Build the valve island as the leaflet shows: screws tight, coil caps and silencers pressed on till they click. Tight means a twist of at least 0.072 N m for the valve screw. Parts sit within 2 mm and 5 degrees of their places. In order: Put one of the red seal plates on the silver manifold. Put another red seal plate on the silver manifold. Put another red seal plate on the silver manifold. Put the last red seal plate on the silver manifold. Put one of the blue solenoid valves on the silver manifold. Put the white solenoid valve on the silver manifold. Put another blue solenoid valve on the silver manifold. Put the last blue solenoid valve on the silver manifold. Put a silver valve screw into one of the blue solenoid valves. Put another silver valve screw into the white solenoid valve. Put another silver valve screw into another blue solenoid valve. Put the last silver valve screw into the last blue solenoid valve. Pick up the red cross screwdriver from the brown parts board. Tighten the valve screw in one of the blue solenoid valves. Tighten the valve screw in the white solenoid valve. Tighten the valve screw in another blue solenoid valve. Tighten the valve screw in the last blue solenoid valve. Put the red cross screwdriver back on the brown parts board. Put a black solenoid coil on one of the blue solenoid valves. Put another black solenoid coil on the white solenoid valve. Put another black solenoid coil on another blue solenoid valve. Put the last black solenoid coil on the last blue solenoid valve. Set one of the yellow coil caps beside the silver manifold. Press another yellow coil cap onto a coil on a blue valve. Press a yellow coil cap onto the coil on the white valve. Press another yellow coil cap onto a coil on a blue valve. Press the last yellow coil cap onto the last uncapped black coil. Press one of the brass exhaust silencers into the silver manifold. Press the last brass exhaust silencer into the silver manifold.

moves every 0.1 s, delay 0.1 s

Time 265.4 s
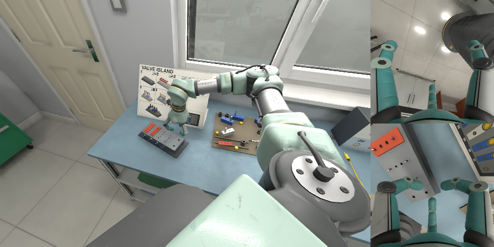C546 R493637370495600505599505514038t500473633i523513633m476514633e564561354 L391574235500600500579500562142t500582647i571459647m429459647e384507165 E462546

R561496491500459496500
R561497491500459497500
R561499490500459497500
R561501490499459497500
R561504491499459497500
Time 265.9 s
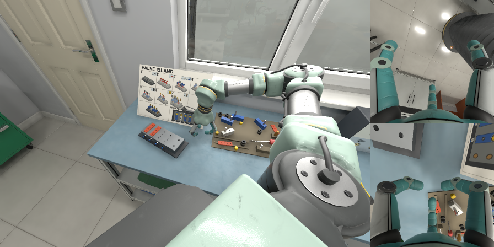C546 R521636366497600503571500570038t500473633i523513633m476514633e587557344 L391574235500600500579500562142t500582647i571459647m429459647e384507165 E462546

R559507491499460497500
R557510491499460498500
R547515492499466498500
R531519495499479499500
R514519498500491499500
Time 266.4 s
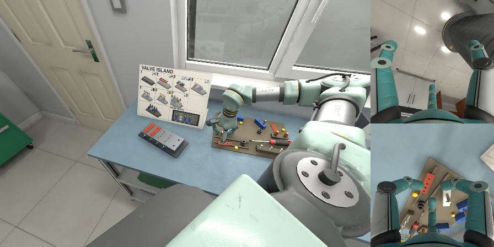C546 R547640363499600500517500599038t500473633i523513633m476514633e605557330 L391574235500600500579500562142t500582647i571459647m429459647e384507165 E462546

R504511499
hold
R500499499
hold
hold
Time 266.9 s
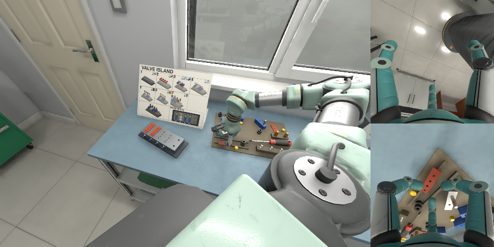C546 R551645362500600500509500600038t500473633i523513633m476514633e606557329 L391574235500600500579500562142t500582647i571459647m429459647e384507165 E462546

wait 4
R499498499
hold
hold
R499499499
hold
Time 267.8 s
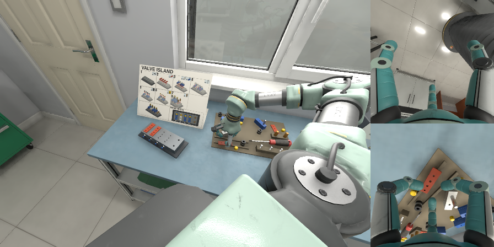C546 R550645362500600500509500600038t500473633i523513633m476514633e606557330 L391574235500600500579500562142t500582647i571459647m429459647e384507165 E462546

hold
R501507499500499500500t500497500i503502500m498501500
R501515499
R501518499t500498500
R501515499
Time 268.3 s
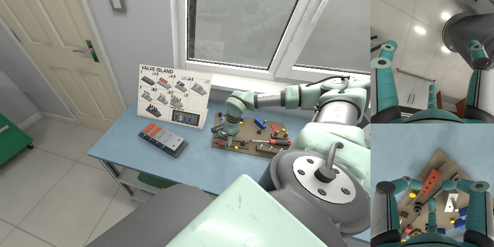C546 R550647362500600500509500600041t500471633i525514633m475514633e605558330 L391574235500600500579500562142t500582647i571459647m429459647e384507165 E462546

hold
hold
R500499499
hold
hold
Rt500507500i496498500m505497500
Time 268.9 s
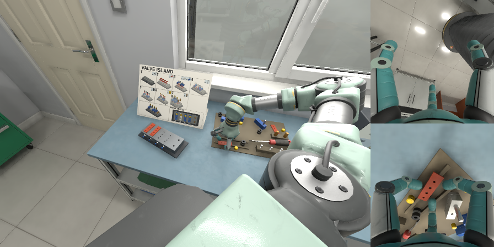C546 R551652362500600500509500600044t500470633i526515633m474515633e604558332 L391574235500600500579500562142t500582647i571459647m429459647e384507165 E462546

hold
Ri496498500m505497500
Rt500503500i496497500m505497500
Rt500502500i496497500m505497500
Rt500503500i496497500m505497500
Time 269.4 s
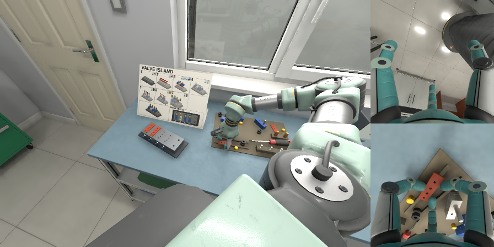C546 R551652362500600500509500600030t500477633i521512633m481512633e604558332 L391574235500600500579500562142t500582647i571459647m429459647e384507165 E462546

Rt500498500i495497500m501499499
hold
Ri495497499
Ri495497500
Rt500502499i499499499m501499499
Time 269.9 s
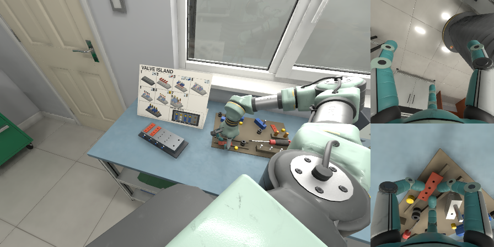C546 R551652362500600500509500600026t500475633i516510633m483510632e604558332 L391574235500600500579500562142t500582647i571459647m429459647e384507165 E462546

Rt500505498i498498497m504497498
R500496499i498497497m505497498
R500491499t500505498
R496483500500502500500
R491475500500507500500m501497499
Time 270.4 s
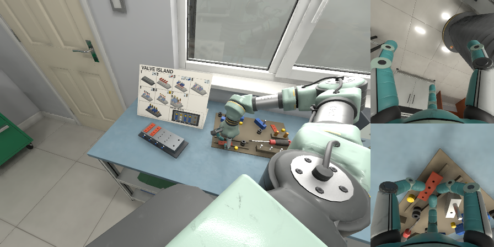C546 R550651362500600500508500600022t500476633i514510632m486510631e604558331 L391574235500600500579500562142t500582647i571459647m429459647e384507165 E462546

R477472501500518500500i498496499
R459473502500531500500i497497498m501497499e477495523
R445479504500542500500
R438483505500546500500
R437489504500548500500
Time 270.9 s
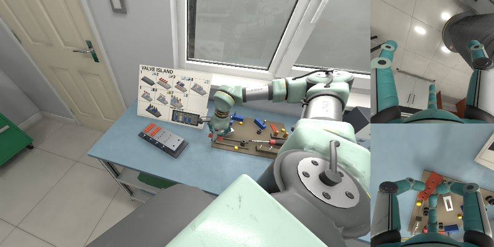C546 R537641363500600500541500591021t500476633i513509632m486509631e598557337 L391574235500600500579500562142t500582647i571459647m429459647e383507165 E462546

R436493504500548500500
R436495504500548500500
R436497504500548501500
R436497504500548501500
R436498504500548501500
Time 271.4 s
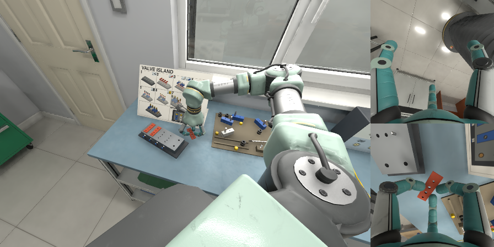C546 R506638366500600500595500531021t500476633i513509631m486509631e574559351 L391574235500600500579500562142t500582647i571459647m429459647e384507165 E462546

R436497504500547500500
R436497504501547500500
R442498504501543500500
R453502503501536500500
R469506502500524501500
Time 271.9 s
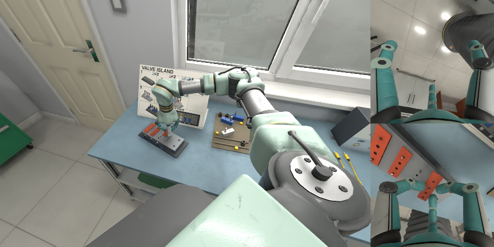C546 R477638368501600500592499461021t500476633i513509631m486509631e548564357 L391574235500600500579500562142t500582647i571459647m429459647e384507165 E462546

R485512500500513501500
R496513500
hold
R501502500
hold
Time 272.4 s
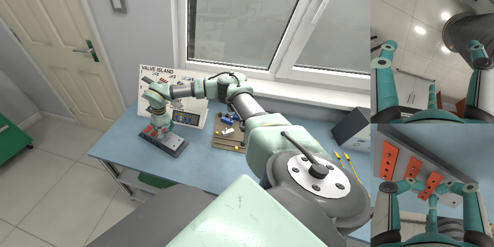C546 R471642368500600499584500446021t500476633i513509631m486509631e539568356 L391574235500600500579500562142t500582647i571459647m429459647e384507165 E462546

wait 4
R502499500
hold
hold
hold
R502500499503500503500
R502500499505500506500
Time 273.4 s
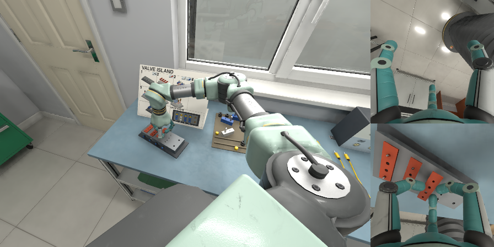C546 R471642368500600500584500446021t500476633i513509631m486509631e540568356 L391574235500600500579500562142t500582647i571459647m429459647e384507165 E462546

R502500498505500508500
R501499498504500507500e513502499
R502500499503500505500
hold
hold
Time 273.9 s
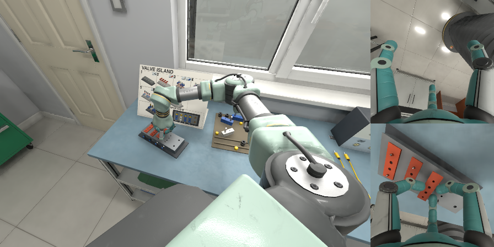C546 R471643368490599506584512447021t500476633i512509631m486509631e545569356 L391574235500600500579500562142t500582647i571459647m429459647e384507165 E462546

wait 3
R500499499
R499499499500501500500
hold
R500499499
R500500499
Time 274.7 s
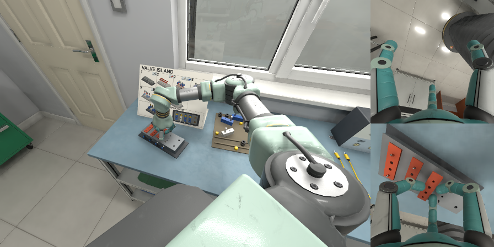C546 R471643368490599507583512446021t500476633i512509631m486509631e546570356 L391574235500600500579500562142t500582647i571459647m429459647e384507165 E462546

R501502499
R501504499
R501506499
R500506499
R501506499
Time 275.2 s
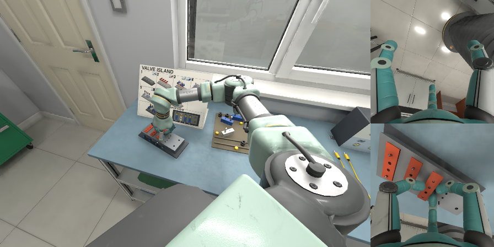C546 R471644368490599507583512446021t500476633i512509631m486509631e545571356 L391574235500600500579500562142t500582647i571459647m429459647e384507165 E462546

hold
R501501499
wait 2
Rt500504498i500497499m501498499
Rt500501499i504500500m497500500
Rt500498499i509503501m492503501
Rt500497500i511504502m490504502
